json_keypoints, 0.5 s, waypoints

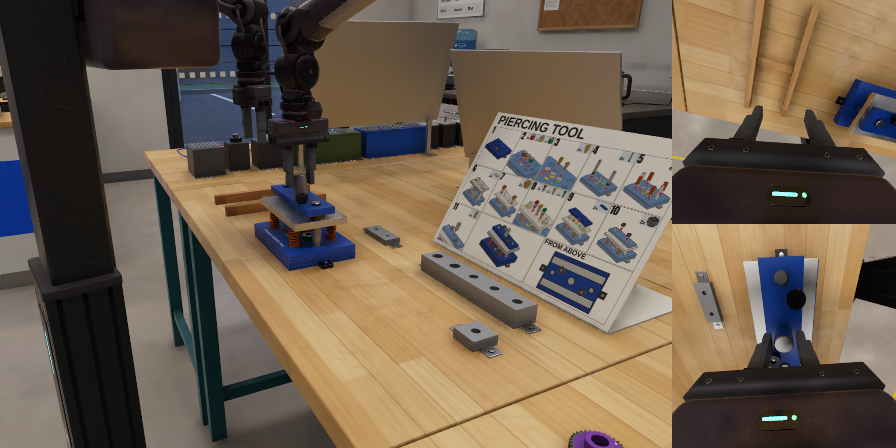R 317 -18 146, 0 -1 -100, -99 12 0, 34. L 369 271 190, 1 0 -100, 1 -100 0, 60. Base. Camera -219 -888 403, 55 77 -33, 81 -58 -1
{"right": {"points": [317.8, -17.0, 265.8, 344.3, -21.1, 145.8, 290.7, -14.4, 145.9]}, "left": {"points": [368.3, 271.7, 310.1, 369.2, 231.5, 190.1, 368.7, 311.5, 190.0]}, "base": [0.0, 0.0, 0.000]}

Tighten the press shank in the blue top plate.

{"right": {"points": [317.5, -16.7, 265.8, 333.0, 4.7, 145.6, 302.6, -39.9, 145.9]}, "left": {"points": [368.3, 271.7, 310.2, 369.3, 231.5, 190.2, 368.7, 311.4, 190.1]}, "base": [-0.1, 0.0, 0.000]}
